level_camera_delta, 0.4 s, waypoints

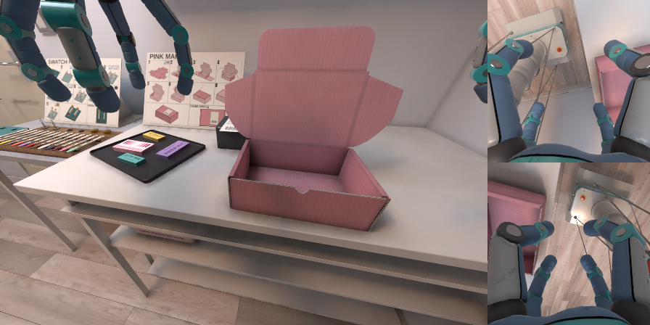R 211 17 109, -1 100 0, -67 -1 -75, 46, tips 0 -30 123, 30 0 123, 0 29 123, -30 0 123. L -118 23 178, 0 100 -1, -31 1 95, 95, tips 0 54 123, 54 0 123, 0 -54 123, -54 0 123. Base. Head 12 32. Camera 1045, 0 54 84, 100 0 0

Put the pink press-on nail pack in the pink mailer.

R498499498500500500501i500500500m500500500r499500501 L497499496501500500501t500501500i500500500m500500500r500500500 B501498517
